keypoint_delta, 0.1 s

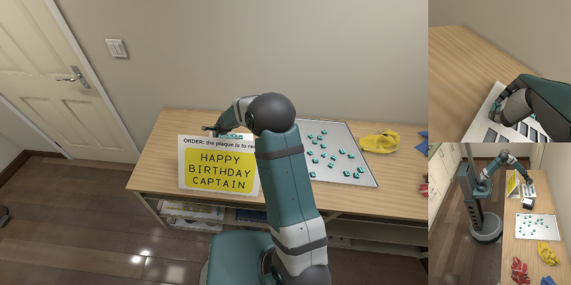R -1 710 603, -23 96 -13, 8 16 98, 10, tips 15 29 124, 16 63 125, 6 44 63. Base. Camera 747, 0 77 64, 100 0 0

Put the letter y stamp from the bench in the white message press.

R502502496498502517497498497t501510497i500492498m500500500 B500500500
